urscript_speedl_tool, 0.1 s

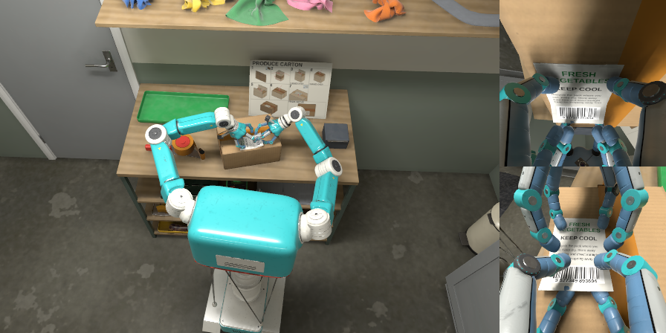R 49 1485 1118, -78 61 -15, 28 56 78, 34, tips 0 -26 123, 25 0 123, 0 22 122, -22 0 119. L -9 1480 1105, 50 86 11, -74 36 57, 68, tips 0 41 123, 40 0 123, 0 -40 123, -40 0 123. Base. Camera 1642, 0 84 54, 100 0 0

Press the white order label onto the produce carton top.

speedl(in_tool([0.000, 0.000, 0.000, 0.00, 0.00, 0.00]), a=5) # right
rq_move(170) # right
set_thumb([0.000, 0.000, 0.000]) # right
set_index([0.000, 0.000, 0.000]) # right
set_middle([0.000, 0.000, 0.000]) # right
set_ring([-0.010, 0.000, 0.005]) # right
speedl(in_tool([0.000, 0.000, 0.000, 0.00, 0.00, 0.00]), a=5) # left
rq_move(91) # left
set_thumb([0.000, 0.000, 0.000]) # left
set_index([0.012, 0.000, 0.004]) # left
set_middle([0.000, 0.000, 0.000]) # left
set_ring([0.000, 0.000, 0.000]) # left
set_base([0.000, 0.000, 0.00])
